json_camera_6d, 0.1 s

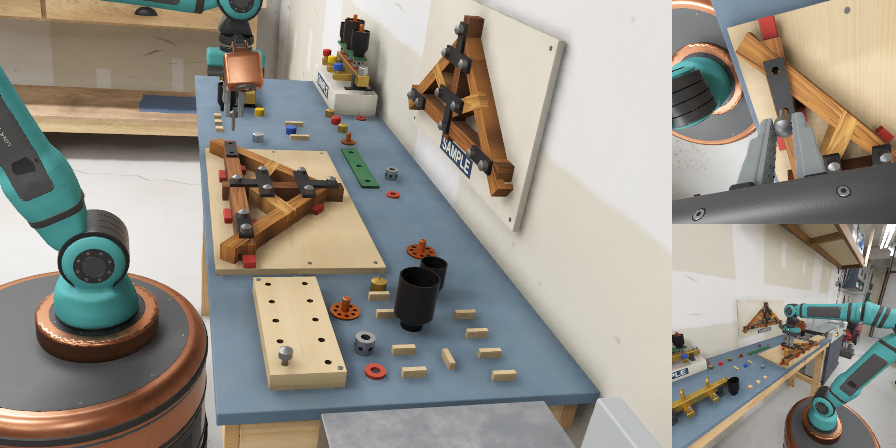R -208 -232 1404, -10 90 43, 98 0 22, 16. Base. Camera 560, 10 -89 -44
{"arm": {"position": [-0.208, -0.232, 1.404], "rotation": [-0.197, -0.438, 0.877, 0.975, 0.001, 0.220], "gripper": 0.016}, "base": [0.000, 0.000, 0.000]}

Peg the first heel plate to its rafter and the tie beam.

{"arm": {"position": [-0.219, -0.225, 1.442], "rotation": [-0.197, -0.448, 0.872, 0.975, 0.001, 0.222], "gripper": 0.000}, "base": [0.000, 0.000, 0.000]}
